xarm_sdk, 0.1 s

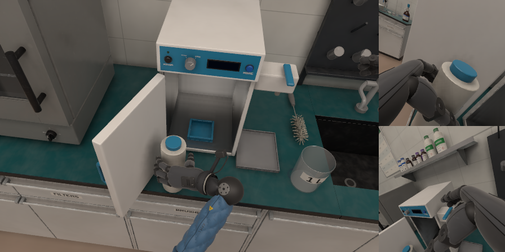R 572 -109 523, 0 88 -47, 97 11 20, 96, tips 17 -13 122, 29 106 123, 6 107 125, -18 107 121. L 584 303 158, 82 33 -47, 37 -93 -1, 84, tips 17 9 123, 28 -92 125, 6 -92 125, -17 -91 121. Camera 94 228 863, 67 5 -74, 12 -99 4
right.set_servo_cartesian([572.2, -109.1, 523.3, 156.8, -59.6, 116.6])
right.set_gripper_position(850)
right.move_thumb(16.8, -12.7, 121.9)
right.move_index(29.1, 105.9, 123.5)
right.move_middle(5.6, 107.0, 124.6)
right.move_ring(-18.0, 106.8, 121.1)
left.set_servo_cartesian([583.7, 302.6, 157.8, -179.2, -61.7, 21.1])
left.set_gripper_position(745)
left.move_thumb(16.9, 8.7, 123.2)
left.move_index(27.7, -92.3, 124.7)
left.move_middle(5.6, -91.6, 124.5)
left.move_ring(-16.6, -91.3, 120.9)

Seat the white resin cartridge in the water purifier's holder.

right.set_servo_cartesian([572.3, -109.0, 523.3, 156.8, -59.5, 116.6])
left.set_servo_cartesian([583.8, 302.5, 157.9, -179.2, -61.7, 21.1])
left.set_gripper_position(710)
left.move_thumb(17.0, 9.4, 123.1)
left.move_index(27.6, -88.8, 125.1)
left.move_middle(5.6, -85.9, 124.5)
left.move_ring(-16.5, -85.4, 120.9)
